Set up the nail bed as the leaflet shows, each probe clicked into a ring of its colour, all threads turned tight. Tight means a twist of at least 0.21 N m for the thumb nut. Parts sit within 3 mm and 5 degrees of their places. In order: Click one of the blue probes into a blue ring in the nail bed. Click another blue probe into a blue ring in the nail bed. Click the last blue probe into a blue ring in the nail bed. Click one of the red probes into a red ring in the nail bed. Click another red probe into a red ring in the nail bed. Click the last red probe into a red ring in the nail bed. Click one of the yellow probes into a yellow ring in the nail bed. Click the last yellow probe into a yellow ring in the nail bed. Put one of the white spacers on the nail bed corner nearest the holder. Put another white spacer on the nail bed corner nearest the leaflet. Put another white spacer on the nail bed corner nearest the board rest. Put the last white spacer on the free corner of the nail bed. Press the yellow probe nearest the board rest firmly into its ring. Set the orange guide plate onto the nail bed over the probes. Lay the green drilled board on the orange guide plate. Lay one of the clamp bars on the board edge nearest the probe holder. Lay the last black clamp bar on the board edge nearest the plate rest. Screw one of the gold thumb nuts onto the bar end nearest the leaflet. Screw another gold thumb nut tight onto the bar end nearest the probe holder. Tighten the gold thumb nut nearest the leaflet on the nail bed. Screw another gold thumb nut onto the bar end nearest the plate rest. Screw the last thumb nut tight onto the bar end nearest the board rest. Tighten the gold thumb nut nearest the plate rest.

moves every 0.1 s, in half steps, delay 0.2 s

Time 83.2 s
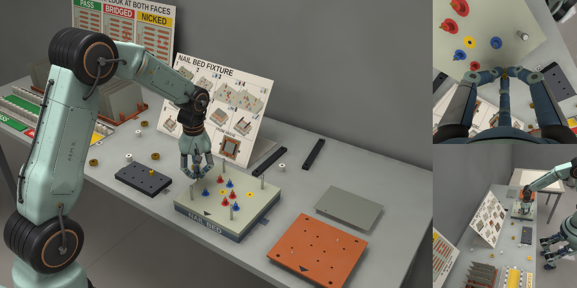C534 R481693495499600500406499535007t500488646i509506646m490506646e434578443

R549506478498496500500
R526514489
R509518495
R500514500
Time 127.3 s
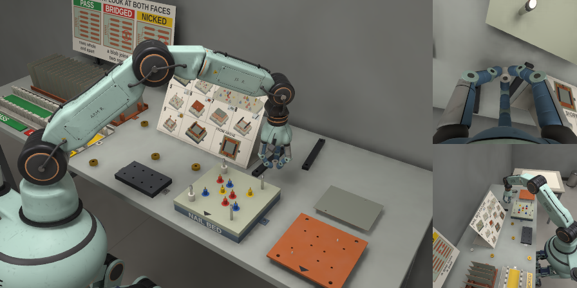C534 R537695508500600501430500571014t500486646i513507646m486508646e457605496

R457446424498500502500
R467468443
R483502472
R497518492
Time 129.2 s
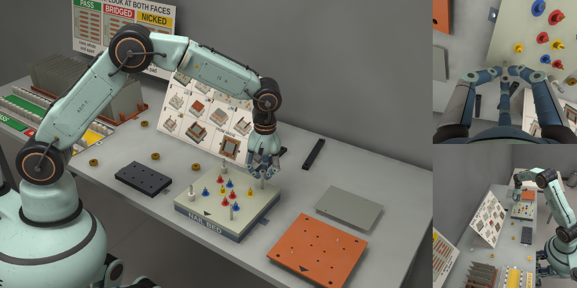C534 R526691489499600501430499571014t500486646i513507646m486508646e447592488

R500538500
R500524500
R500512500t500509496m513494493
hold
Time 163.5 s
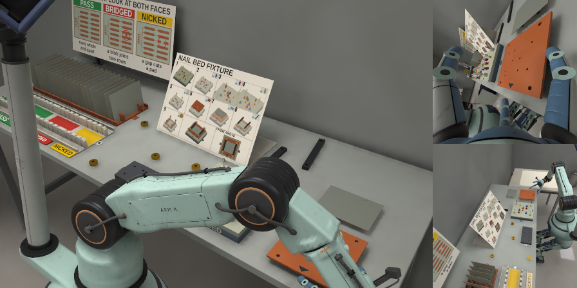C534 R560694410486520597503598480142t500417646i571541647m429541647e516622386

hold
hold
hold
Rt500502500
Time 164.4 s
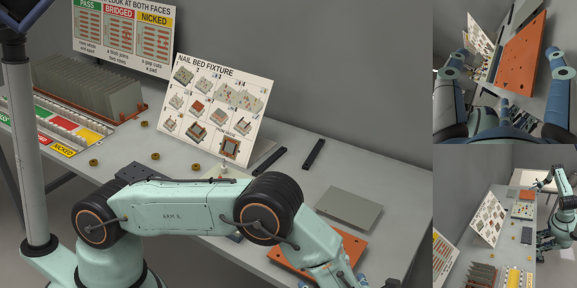C534 R560698410487517598502599483141t500429650i571541647m429541647e518627385

Rt500517502
Rt500517501
Rt500517500
Rt500517499
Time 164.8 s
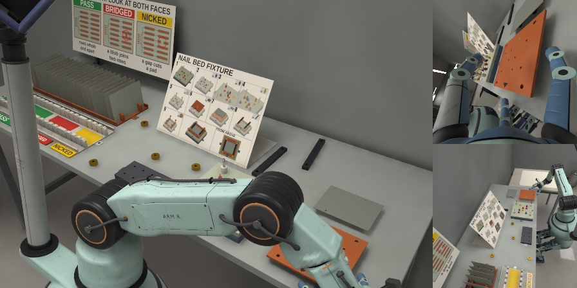C534 R560698410487517598502599483128t500449654i571541647m429541647e518627385

Rt500517498
Rt500517497
R500502500t500526491
R499506506
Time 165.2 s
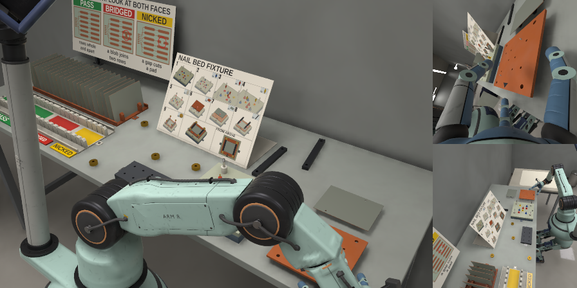C534 R560698410487517598502599483114t500469654i571541647m429541647e518627385

R500512514
R499516522
R499516528
R496510530500502498500
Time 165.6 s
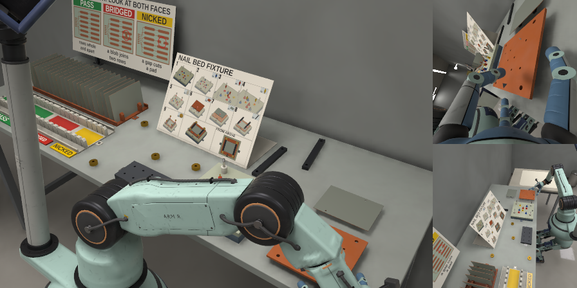C534 R560699411487517598502599483098t500494645i571541647m429541647e518627386

R496504530
R497502526
R498500520
R499500512
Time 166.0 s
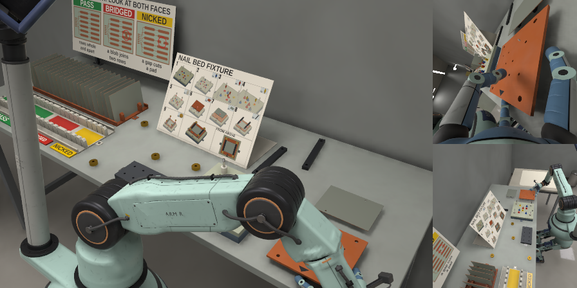C534 R559702417488517598503599483097t500495645i571541647m429541647e519626389

hold
hold
hold
Rt500519484i494497501m504498500
Rt500524479i484491505m515491505
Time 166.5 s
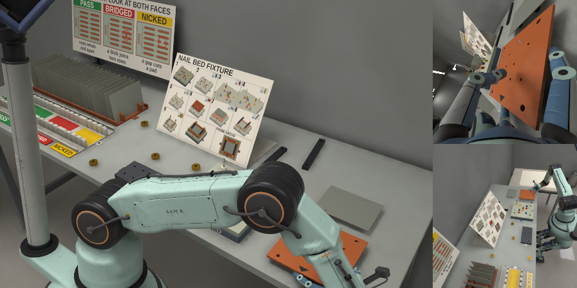C534 R559702420488517598503599483097t500495645i571541647m429541647e519625391

Rt500520481i482490505m517490505
Rt500509490i476485505m525485506
Rt500503495i476485502m525485503
Rt500503497i476484501m524484502
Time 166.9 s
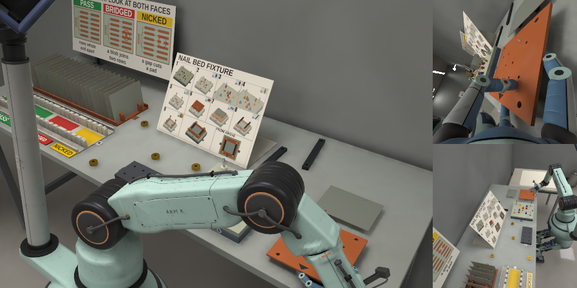C534 R559702420488517598503599483087t500517626i558534650m440535650e519625391

Rt500506493i480485499m520485500
Rt500512483i486485498
Rt500514485i492487498m511489500
hold
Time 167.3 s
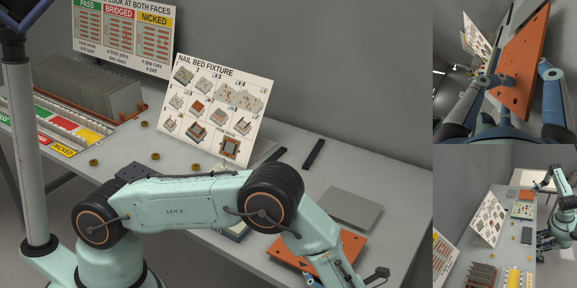C534 R559702420488517598503599484060t500511631i542527651m456528652e519626391

hold
R500494498504500500500
R500484496510500501500
R500468496512500501500
R498454500510500501500
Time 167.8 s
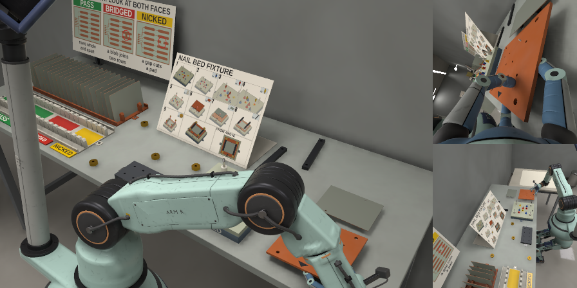C534 R559701420487514598502599486062t500513630i543529651m457530652e519626391

R484442514508500501500
R468436528508500503500
R453438540
R443446549
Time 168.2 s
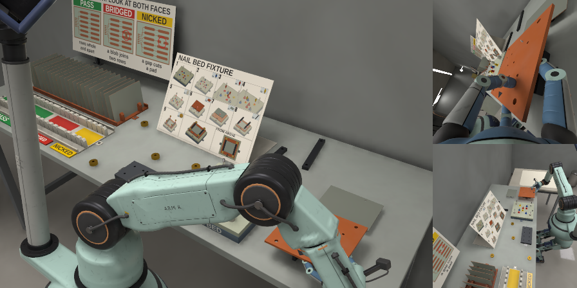C534 R557690422488508599501600492063t500514630i543530651m457531652e518621391

R436454557
R434462560
R432474560502498500500
R430484562
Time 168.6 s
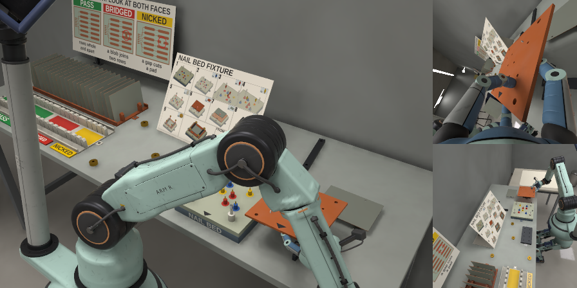C534 R544679433488507599501600493063t500513630i543530651m457531652e511606399

R428492564
R428498564
R428502564
R427502565
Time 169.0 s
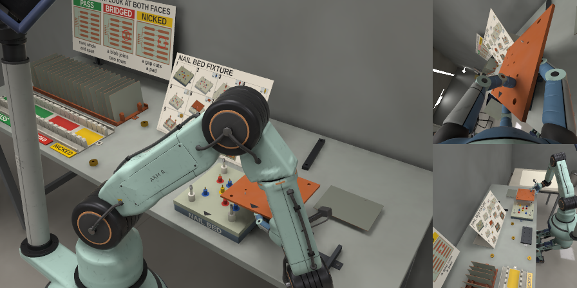C534 R529676447488507599501600494063t500514630i543530651m457531652e505596408

R430502562
R432502560
R439502553
R450500542
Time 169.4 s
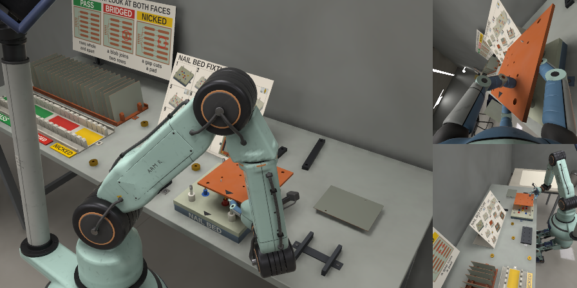C534 R514677461488507599501600493064t500514630i543530650m457531652e501591416

R466500528
R480500518
hold
R498500502502498502500
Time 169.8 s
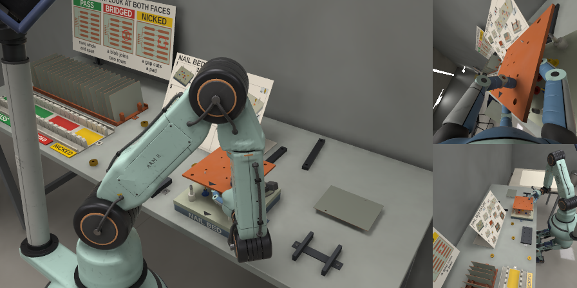C534 R504677469487507599501600493064t500514630i543530650m457531652e498588422

hold
hold
hold
hold
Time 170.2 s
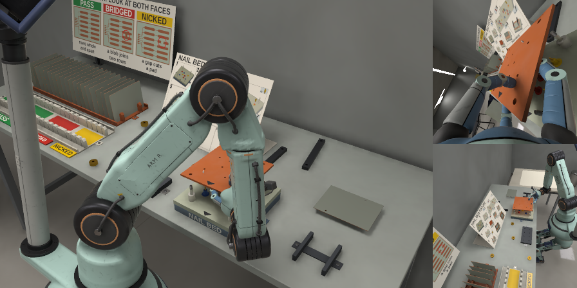C534 R504677470487506599500600494063t500514630i543530650m457531652e498588423

hold
R500504496504500500500
R499512494506500501500
R499518492508500501500
R499522492508500501500
R501520494506500501500
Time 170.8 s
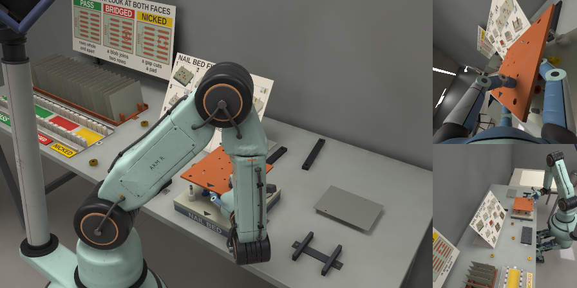C534 R503679469486504599500600496064t500514630i543530650m457531652e501590422

R500516498
R500508500
hold
hold
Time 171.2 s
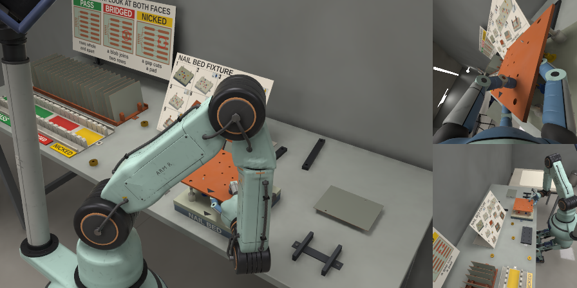C534 R503683468486501599499600499064t500514629i543530650m457531652e506596421

hold
hold
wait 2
R498506498502500500500
R498510498
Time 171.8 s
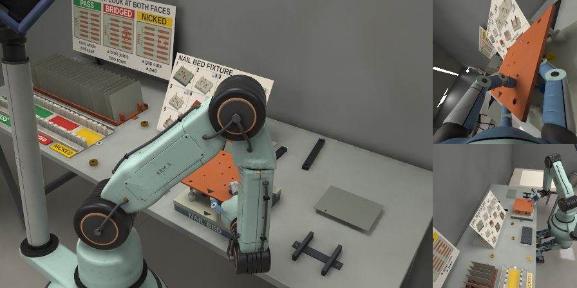C534 R503683468486501599499600499063t500514630i543530650m457531652e506596421

R500512500
R500512500
R500512500
R500510500
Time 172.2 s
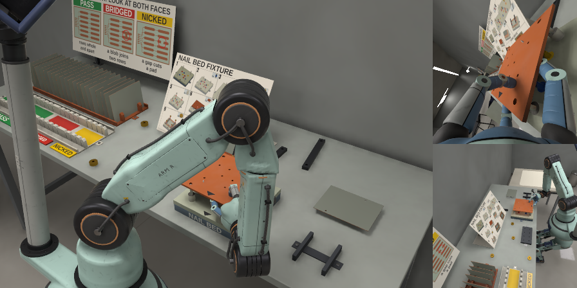C534 R503685468486501599499600499064t500514630i543530650m457531652e508598420

R500506500
hold
hold
R500500500
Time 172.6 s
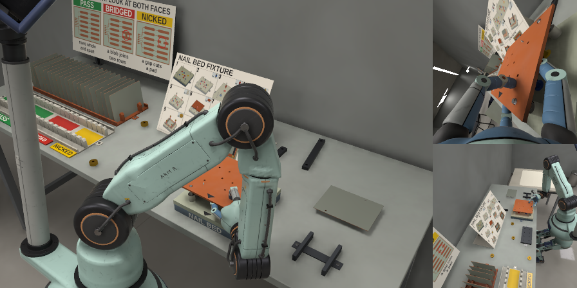C534 R503687468486501599499600499064t500515629i543530650m458531652e510601420

R500502498
R502504500
hold
R500500502
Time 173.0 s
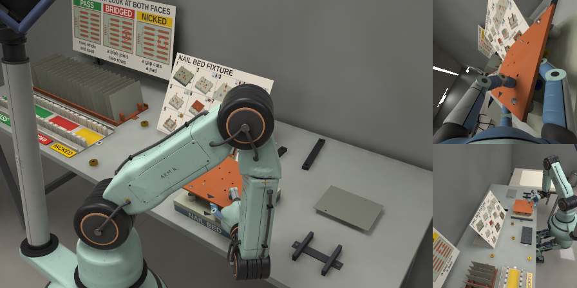C534 R503687468486501599499600499063t500514630i543530650m458531652e510601420

R498500502
R498502500
R498502498
hold
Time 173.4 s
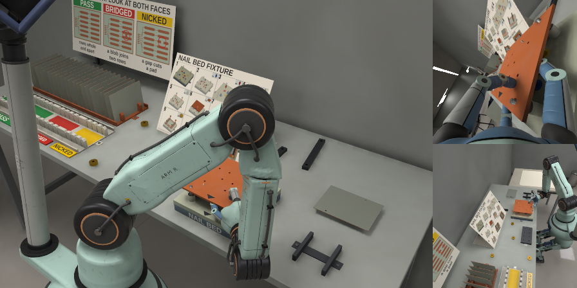C534 R503688468486501599499600499063t500514630i543530650m458531652e510601420

R500500498
R502502498
R502504500
R500510502500500500500
